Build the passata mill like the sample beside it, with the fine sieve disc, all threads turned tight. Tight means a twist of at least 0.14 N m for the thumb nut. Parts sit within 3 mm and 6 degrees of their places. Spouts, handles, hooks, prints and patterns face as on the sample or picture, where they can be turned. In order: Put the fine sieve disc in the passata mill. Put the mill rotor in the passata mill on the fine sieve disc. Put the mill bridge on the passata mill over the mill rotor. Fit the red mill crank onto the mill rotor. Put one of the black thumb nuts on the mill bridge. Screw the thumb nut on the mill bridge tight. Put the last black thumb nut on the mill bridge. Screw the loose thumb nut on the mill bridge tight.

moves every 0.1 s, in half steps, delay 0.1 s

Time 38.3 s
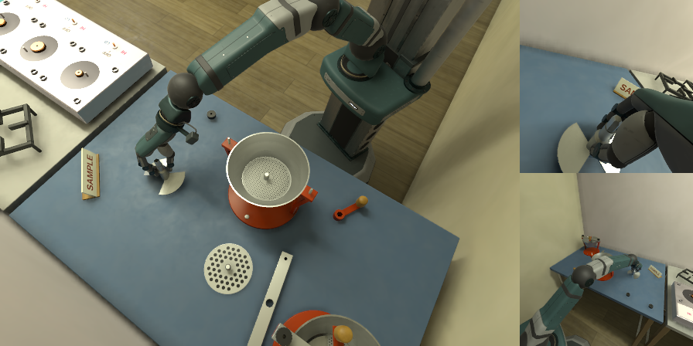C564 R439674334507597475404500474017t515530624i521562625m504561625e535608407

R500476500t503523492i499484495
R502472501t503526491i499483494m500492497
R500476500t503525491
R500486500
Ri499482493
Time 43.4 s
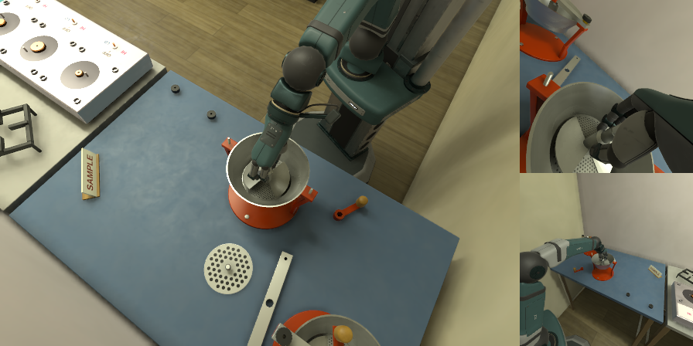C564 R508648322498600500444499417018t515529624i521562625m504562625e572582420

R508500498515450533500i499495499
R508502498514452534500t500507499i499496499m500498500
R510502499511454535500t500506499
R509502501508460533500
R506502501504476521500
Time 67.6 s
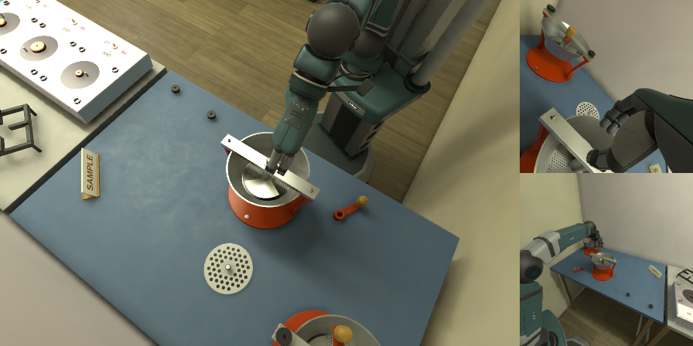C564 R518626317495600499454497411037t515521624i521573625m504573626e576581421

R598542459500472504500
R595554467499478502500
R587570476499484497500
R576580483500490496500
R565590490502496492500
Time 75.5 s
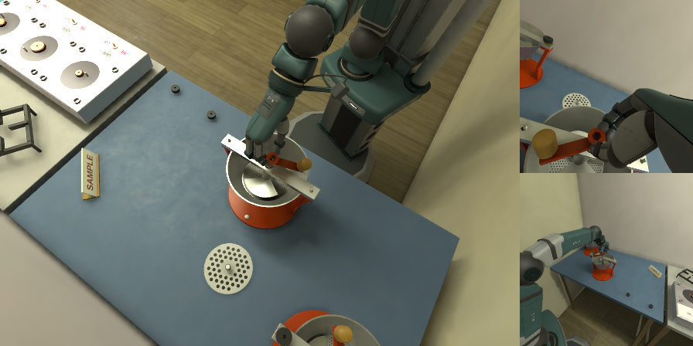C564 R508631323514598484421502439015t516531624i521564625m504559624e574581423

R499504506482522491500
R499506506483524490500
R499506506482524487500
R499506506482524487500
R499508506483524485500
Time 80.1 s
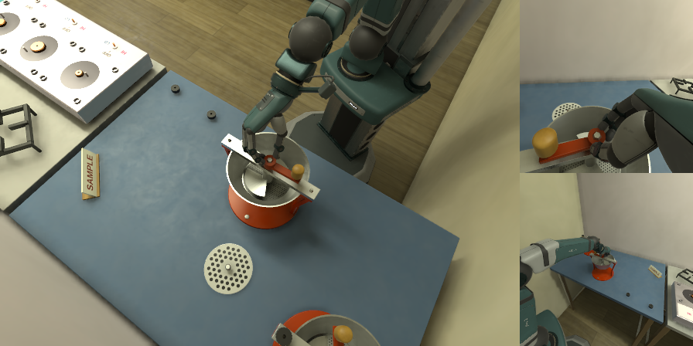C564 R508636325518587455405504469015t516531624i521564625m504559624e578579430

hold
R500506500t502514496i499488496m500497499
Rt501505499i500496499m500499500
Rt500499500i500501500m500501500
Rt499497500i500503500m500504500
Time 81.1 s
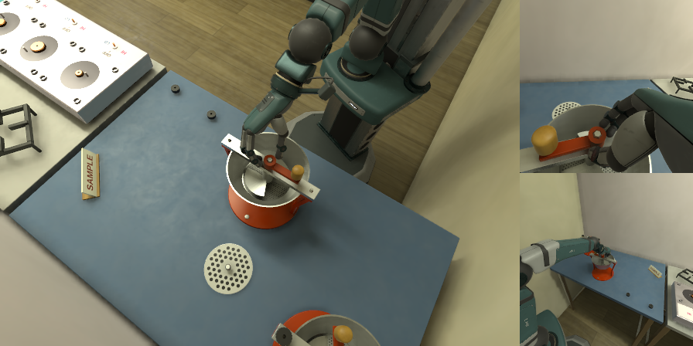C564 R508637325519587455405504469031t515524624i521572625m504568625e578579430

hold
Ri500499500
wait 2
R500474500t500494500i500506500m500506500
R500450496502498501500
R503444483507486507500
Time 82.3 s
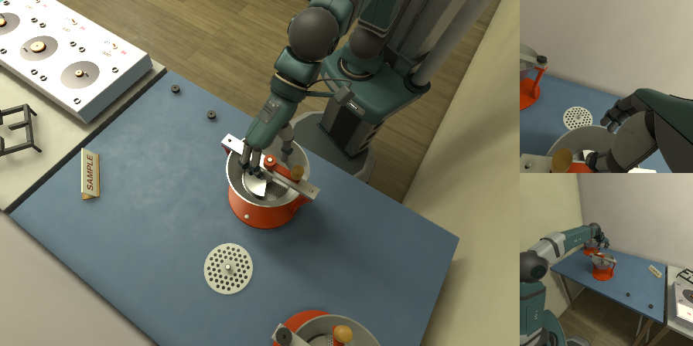C564 R509626313515597480421500438044t515517624i521576625m504576625e572582419

R524524426524442526500
R527526444517452522500
R526518481508472514500
R523506512
R524498529
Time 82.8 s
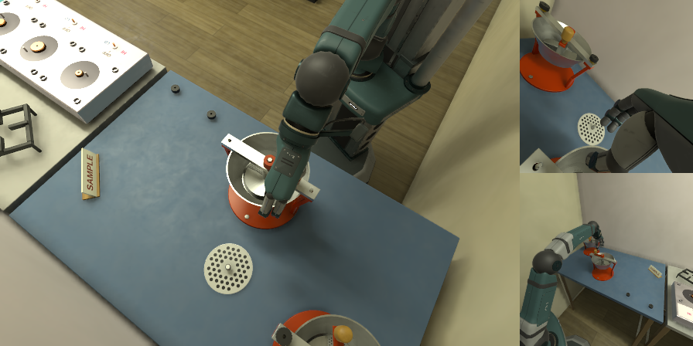C564 R514632300500600501452501412044t515517624i521576625m504576625e567590404

R525498532500500500500
R526500537
R527500547500500500500
R522498556500502500500
R512500561500504500500
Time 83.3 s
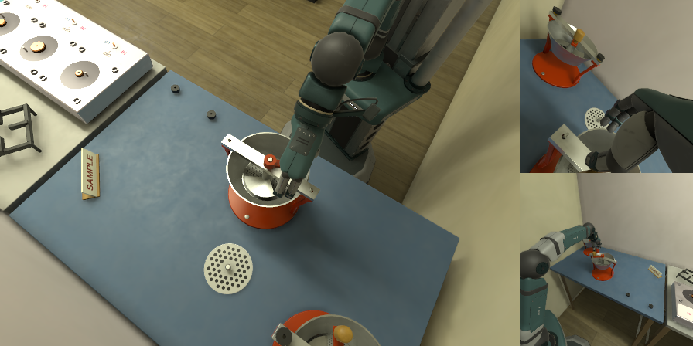C564 R521632311500600500452500412044t515517624i521576625m504576625e573584414

R496500563500506500500
R485500563500510500500
R471500559501512498500
R461500551503512499500
R456500541503512499500
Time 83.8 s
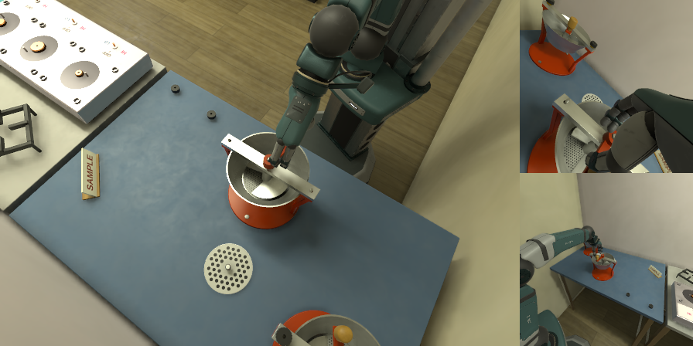C564 R518632327500600500445500416044t515517624i521576625m504576625e578579427

R457500532500510500500
R465498523500508500500
R474498515500506500500
R489500514
R500500519500502500500
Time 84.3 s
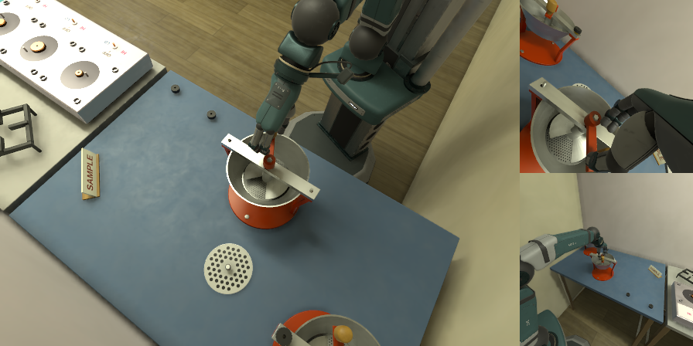C564 R509632333501600500439500421044t515517624i521576625m504576625e577579429

R495498535500504500500
R483500546500508500500
R481500550500510500500
R486498545500508500500
R496498530
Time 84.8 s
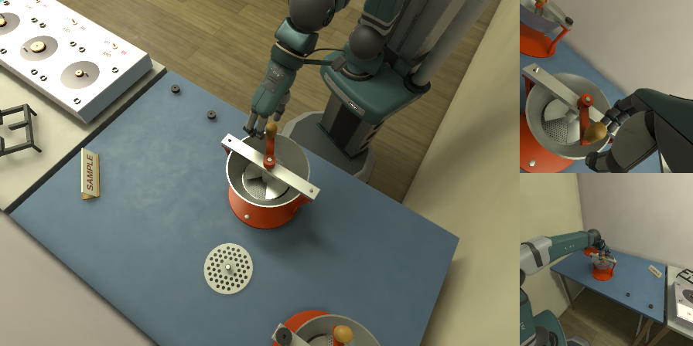C564 R507632343500600500434500425044t515517624i521576625m504576625e580578434

R504500512
R508500502
R509500501500498500500
R506500501
hold
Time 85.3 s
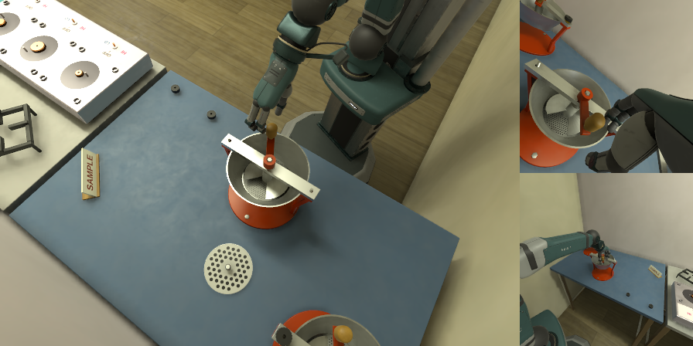C564 R508631345500600500434500425044t515517624i521576625m504576625e582577437

hold
R476492504500504500500t500504500i500496500m500496500
R452486513500510500500t500506500i500497500m500498500
R436502529500514500500t500503500i500497500m500497500
R431522544500516500500t500507499i500496499m500497499
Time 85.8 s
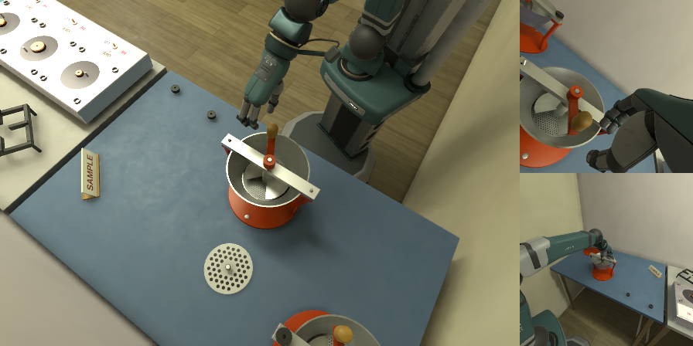C564 R502630347500600500431500428037t515521624i521573625m504574625e581577435

R433542560500518500500t500499500i500501500m500499500
R436554566500520500500t500507499i500496499m500498499
R441558569500518500500t500497501i500501501m500501501
R442560568500518500500
R442562568500518500500
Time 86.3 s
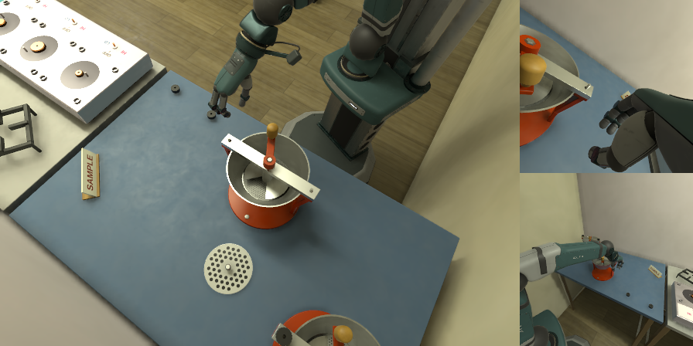C564 R486642362500600500420500440032t515524624i521571625m504572625e577578435

R444564569500518500500
R444564569502518501500
R448566566502516501500
R452574560501514503500
R460578550499512502500
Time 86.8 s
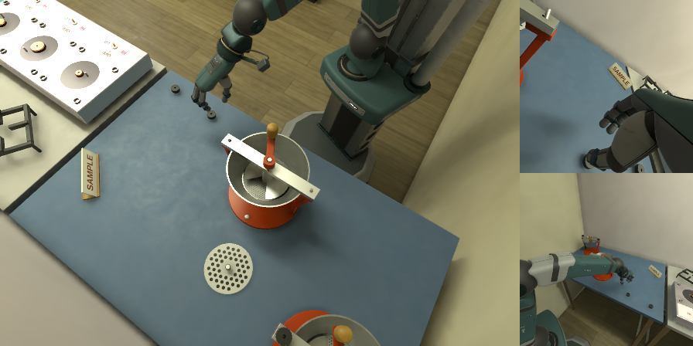C564 R472660379501600500411501454036t515521625i521572626m504573626e571579435

R475572534500508500500
R490558517
R499534506
hold
R499500502
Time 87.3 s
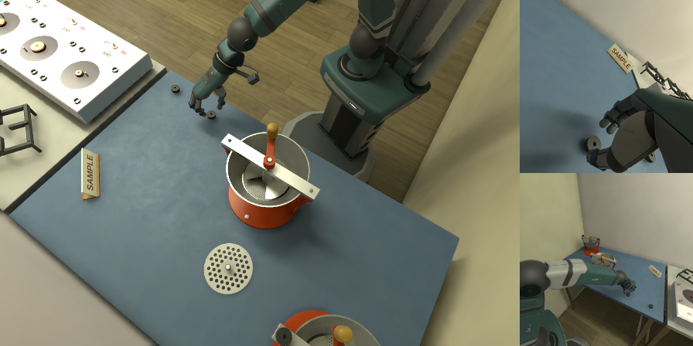C564 R468674384500600500409500458036t515521625i521572626m504573626e564581433

hold
R499502502
R497518501
R496532502500500500500
R497534501
R499524502
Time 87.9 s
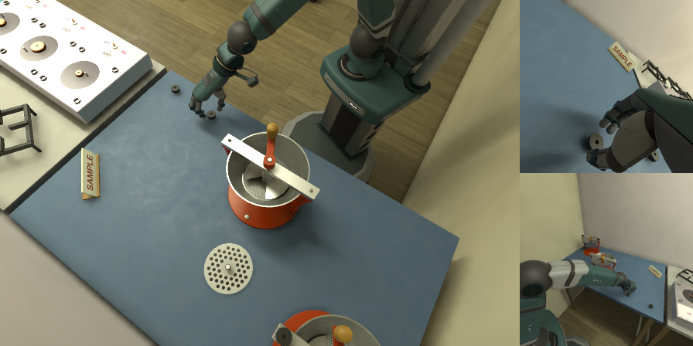C564 R468677385500600500409500458036t515521625i521572626m504573626e562582432

R500514500
hold
hold
hold
Rt500506500i500494500m500494500
hold
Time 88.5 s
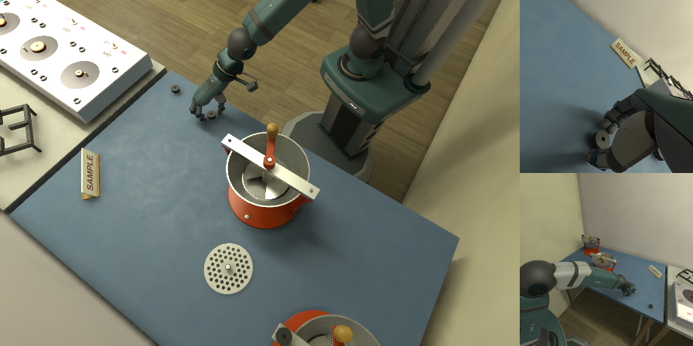C564 R467681385500600500409500458036t515521625i521572626m504573626e561583431

Rt500506500i500494500m500494500
Rt500505500i500494500m500494500
Rt500505500i500494500m500494500
Rt500500499i500498500m500494500
Rt500504499i500497499m500498499
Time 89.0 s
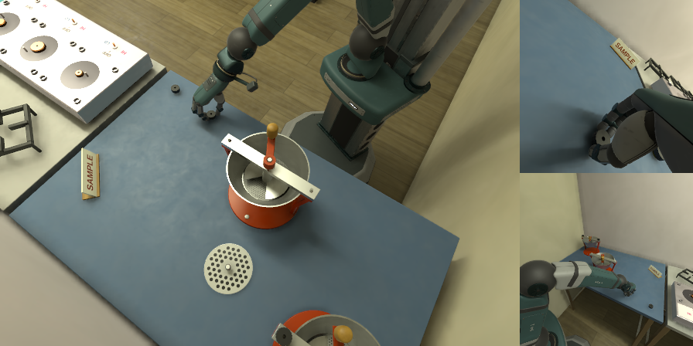C564 R467681385500600500409500458021t515528625i521564626m504564626e561583431

Rt501511497i500494498m500498498
Rt501517496i499491497m500497498
Rt501513497i499493498
Ri499492498
Rm501495498
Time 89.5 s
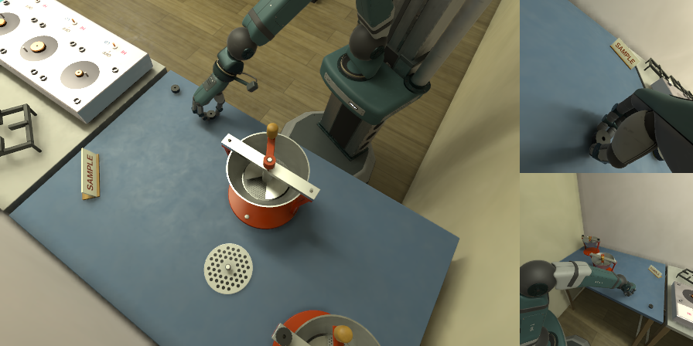C564 R467681385500600500409500458019t516529624i521563626m504563626e561583431

Ri500491497
Rt500513496
hold
R500486500
R500464500t501514496
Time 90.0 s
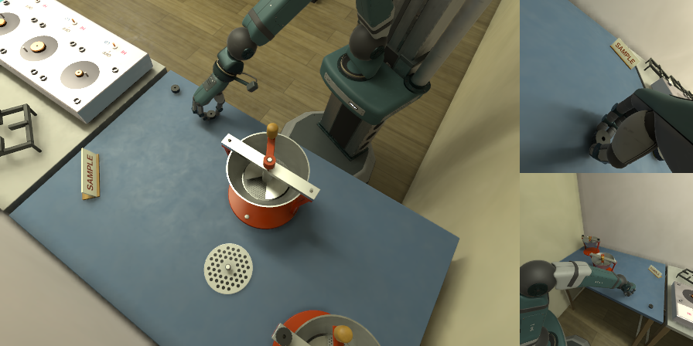C564 R467681385500600500409500458019t515529624i522562625m504563625e561583431

R506440490500498500500
R515422472500494500500t501515496i499491497
R523414455499490497500
R530416443499488497500
R534422437499486497500i499490497m500494498
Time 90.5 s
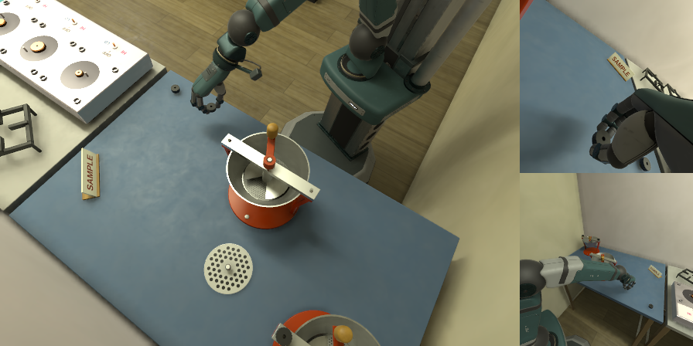C564 R470665380501600500411501455019t515529624i521562625m504563625e567580433

R536426430499486497500t502516496
R537430429500486496500t502516495
R538432427500486496500
R542434425499484497500
R543436423499484497500
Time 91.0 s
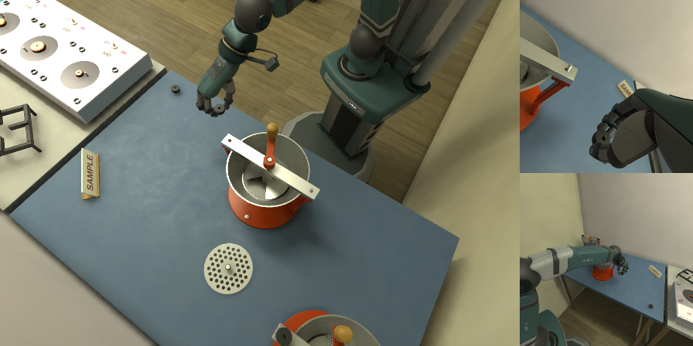C564 R479646362503600501417503444018t516530624i521563625m504563626e571580432

R544440421501484498500
R546444418501482498500
R551450416501482498500
R556456417501482498500
R560462417501480498500
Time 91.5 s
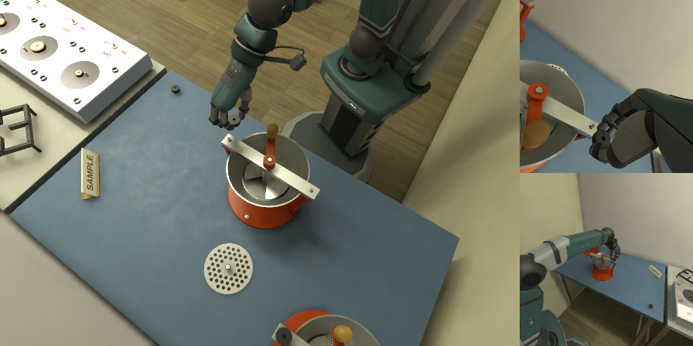C564 R491630342505600503427505432018t516530624i521563626m504563626e570581425

R566470419500480500500
R575478424499480502500
R582486428497480501500
R586494433496478502500
R589502435496478502500
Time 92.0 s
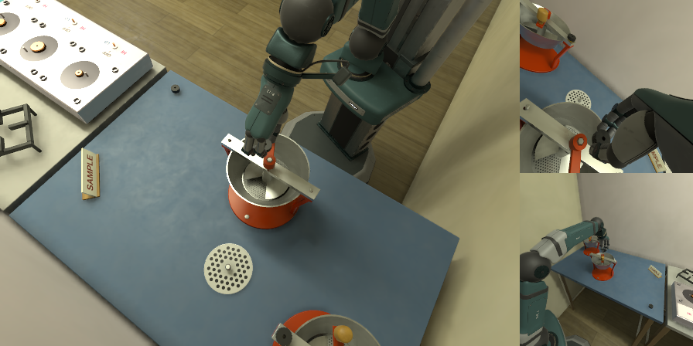C564 R508623322504600504441505419018t516530624i521563626m504563626e570583418

R589512442496478502500t500515496
R586526447496480502500
R566538461494486501500
R540548477497492501500
R517540492
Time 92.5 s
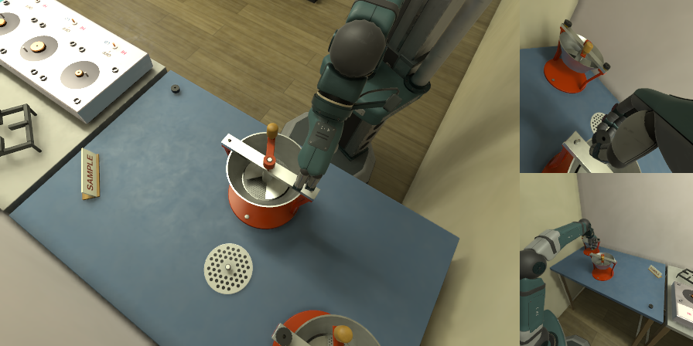C564 R528628308501600501456501410019t515529624i521563625m504563626e575583415

R507520497
hold
hold
hold
R502504501
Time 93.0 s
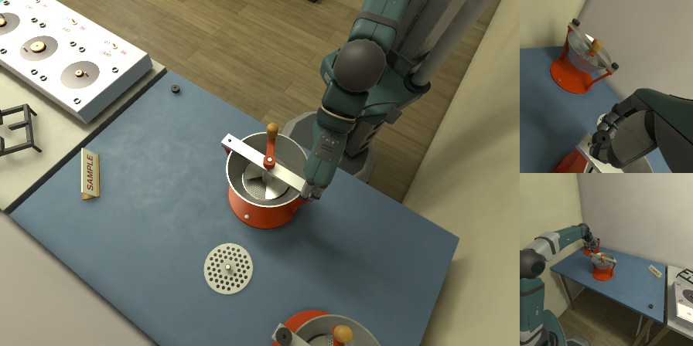C564 R531633307501600501458501409019t515529624i521563625m504563626e576583415

R504506500
R503508499
R498508499
R496508500
R497504498499500502500
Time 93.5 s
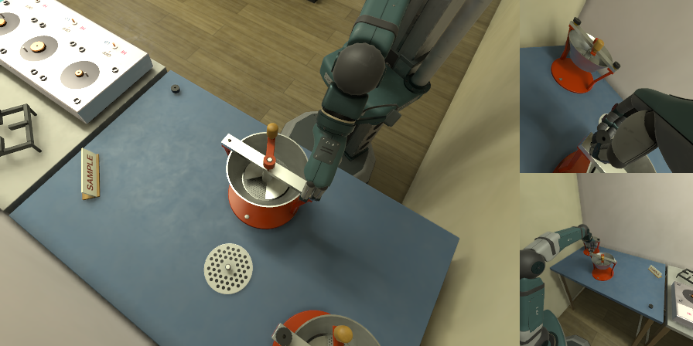C564 R531635307501600501458501409019t515529624i521563625m504563626e576583415

R499502497
R504502498
R504502500500500500500
R504500505
R499500506
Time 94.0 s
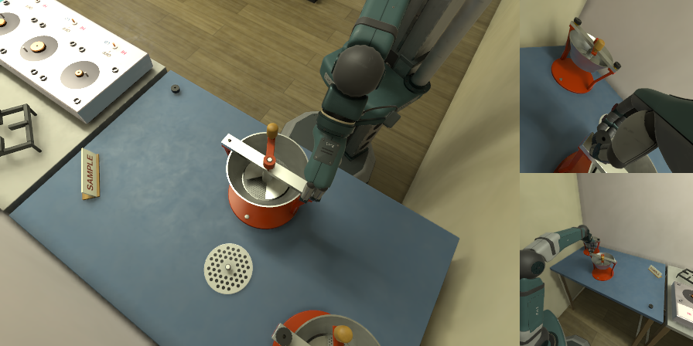C564 R531635307501600500458500409018t515529624i521562625m504563625e576583415

R494502506
R497506501
R499510497
hold
hold
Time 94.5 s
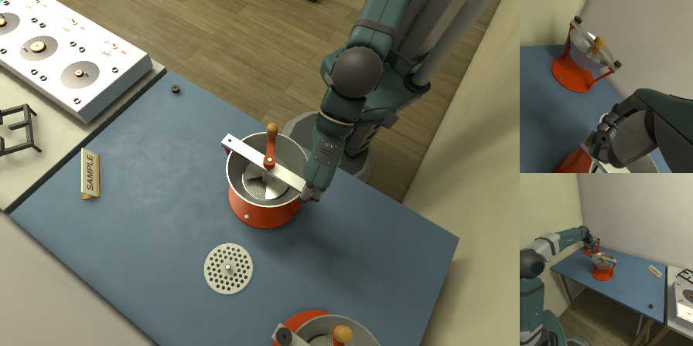C564 R531637307501600500458500409018t515529624i521562625m504563625e576583416

hold
Rt501512497i500492498m500496499
Rt500504499i500497499m500499499
Rt500499500i500501500m500501500
Rt500497500i500503500m500503500
Rt500495500i500505500m500505500
Rt500494500i500508500m500507500
Rt500497500i500506500m500505500
Ri500503500
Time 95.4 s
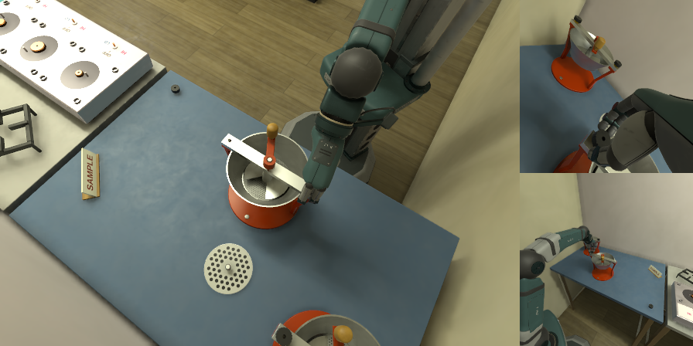C564 R531637307501600500458500409029t515524625i522568626m504568626e576583415

hold
Rt500501500
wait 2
R496494495
R495488490
R507492476500496500500
R519498465500492500500
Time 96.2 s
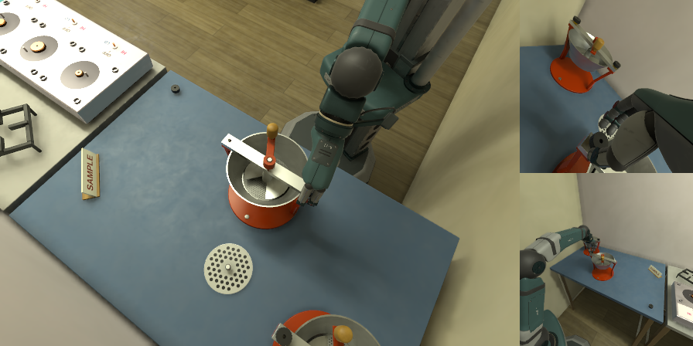C564 R530636306500600500458500409033t515523625i522571626m504571626e576583414

R503500457500496500500
R477500460t500504499
R457502483500506500500t499505499
R450502512500508500500t496505499
R467502538500508500500t493501500
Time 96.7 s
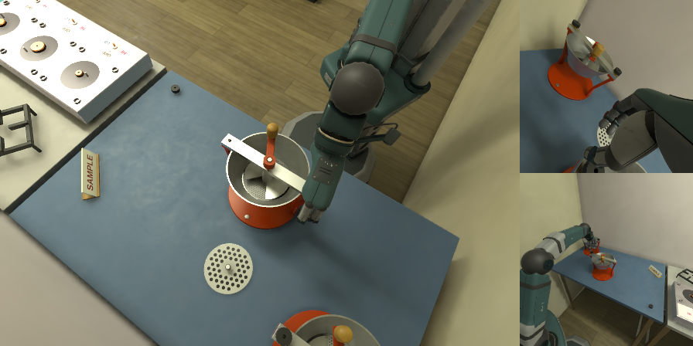C564 R528635298500600501459501409031t521525624i522571626m504571626e572587406

R495500551t495497500
R526500542499498502500t497493501
R543500522500494500500t500492501
R546502490500492500500t502493501
R534504464500492500500t503496501
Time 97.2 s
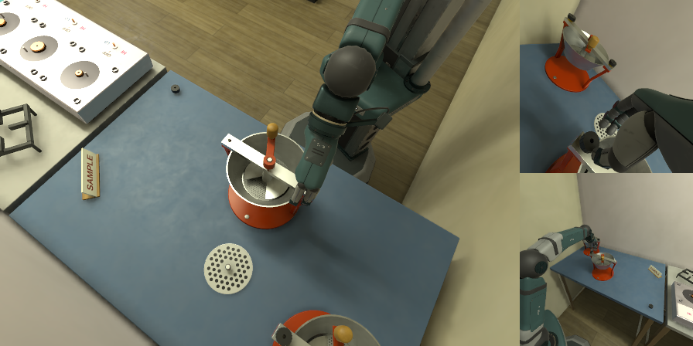C564 R528635306500600500457500410031t511525624i522571626m504571626e575583414

R505504454t503499501
R477502458500502500500t503502501
R457502483500506500500t501505500
R450502509500508500500t497507499
R465502537500508500500t492504499
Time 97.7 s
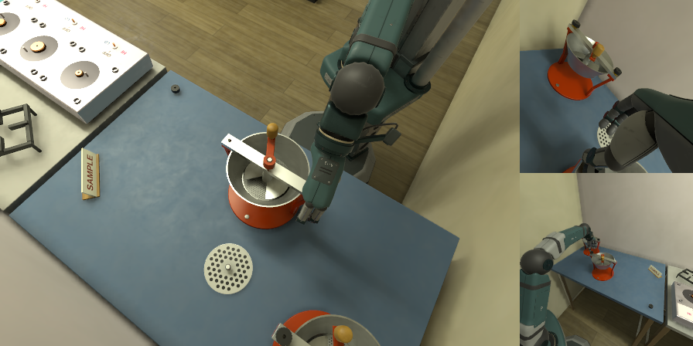C564 R529635298500600500459500409036t523520625i522571626m504571626e573587407

R491502553t490498500
R524500545499498502500t492492501
R547500522500494500500t497491501
R547502489500492500500t500492501
R534502464500492500500t503495501
